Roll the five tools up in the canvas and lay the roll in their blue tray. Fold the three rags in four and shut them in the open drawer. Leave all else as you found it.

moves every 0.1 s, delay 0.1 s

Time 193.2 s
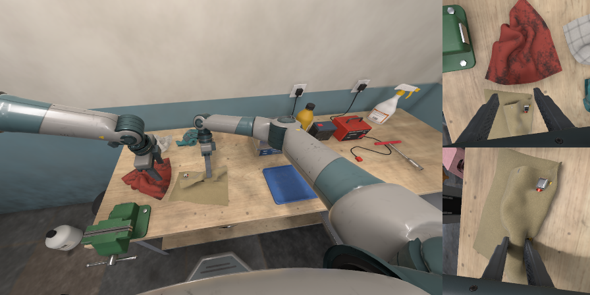C549 R485665350507587451487550586030e555591345 L433640341499599511486489598069e365536302 E492548

hold
hold
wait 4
L502500499
hold
hold
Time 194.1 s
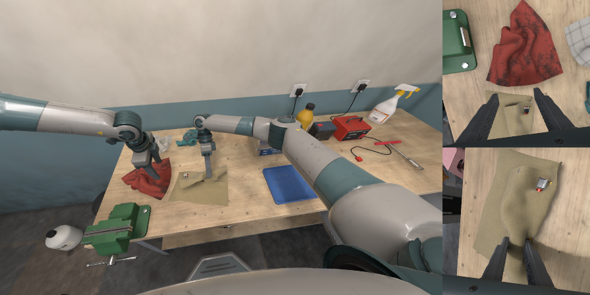C549 R485665350507587451487550586030e555591345 L432640341499600509486491599069e364535301 E492548

hold
hold
hold
hold
hold
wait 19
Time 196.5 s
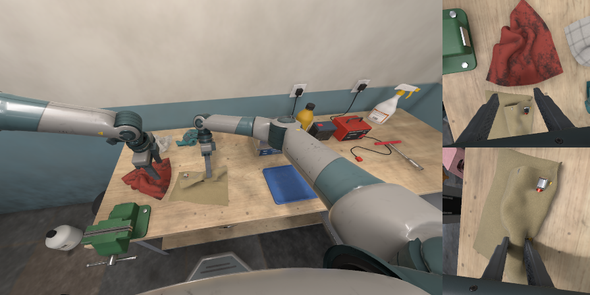C549 R485665350507587451487550586030e555591345 L432640342499600509486491599069e364536301 E492548

hold
hold
hold
hold
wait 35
R501499499500500500504
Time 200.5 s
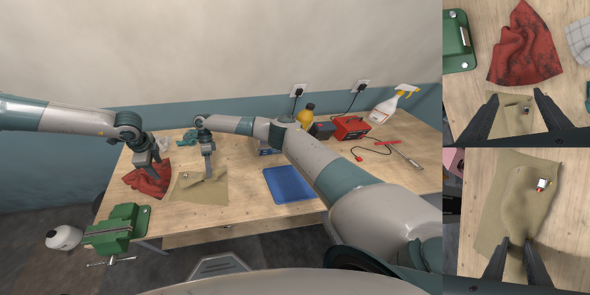C549 R485665350507587451487550586030e555591345 L432640342499600509486491599069e364536301 E492548

hold
R501498499
hold
R501499499500500500504
R501499499
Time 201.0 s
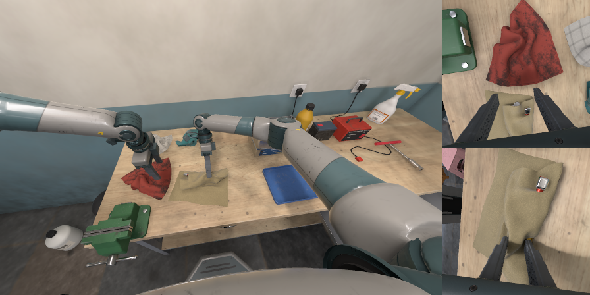C549 R485665350507587451487550586038e555591346 L432640342499600509486491599069e364536301 E492548

R501498499500500500504
hold
R501498499500500500505
hold
R501498499
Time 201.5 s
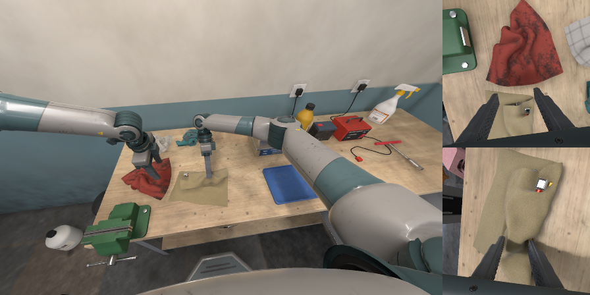C549 R485665350507587451487550586047e555590346 L432640342499600509486491599069e364536301 E492548

hold
hold
hold
hold
hold
R502499499
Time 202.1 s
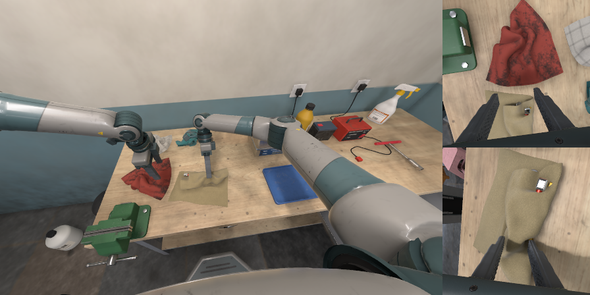C549 R485665350507587451487550586047e555590346 L432640342499600509486491599069e364536301 E492548

hold
hold
R502497500
R501494501
R501491503
R501489504
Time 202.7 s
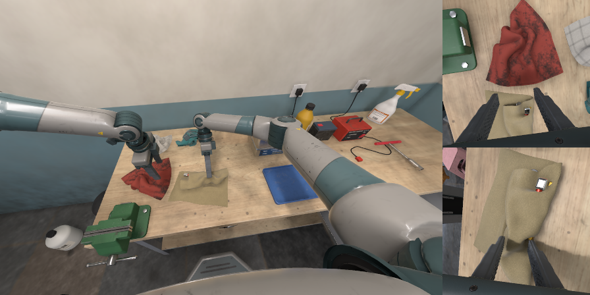C549 R485664351507587451487550586047e555590346 L432640342499600509486491599069e364536301 E492548

R500488505
R500488506
R500487506
R500487506
R500486506
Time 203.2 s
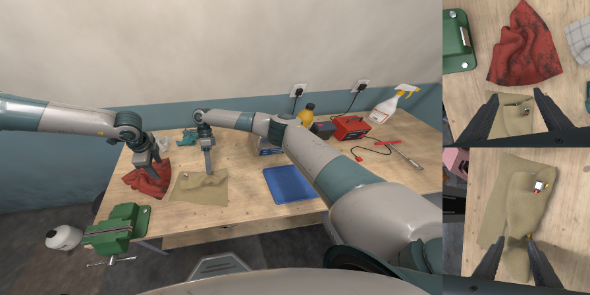C549 R485659353507587451487550586047e555588346 L432640341499600509486491599069e364536301 E492548

R501486506501500500504
R505486508503500501500
R509485509505500501506
R516485511507500501500
R521484511509500501504
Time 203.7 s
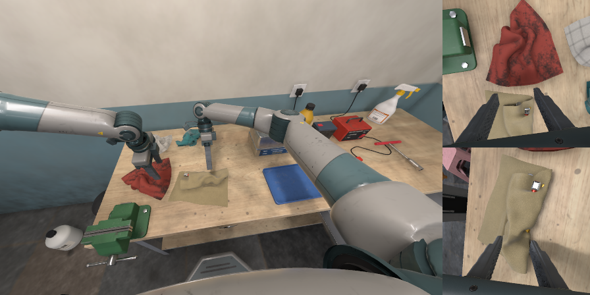C549 R486654357507588454487547587055e556584347 L432640341499600509486491599069e365536301 E492548

R525484512511500502500
R528483513513500502504e538482502
R530483513514500502500
R531484513514500502504
R529485512513500502500
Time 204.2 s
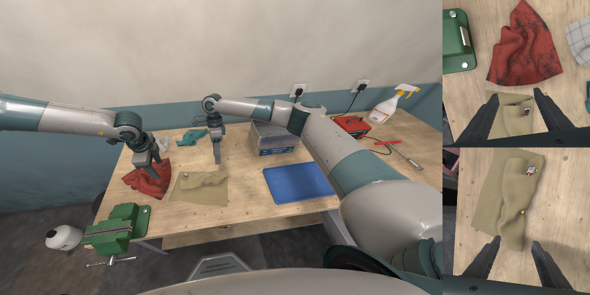C549 R496647363505595470486531594067e570578349 L432640341499600509486491599069e364536301 E492548

R527487510512500502503
R522489509510500502500
R518491507508500501500
hold
R505497501
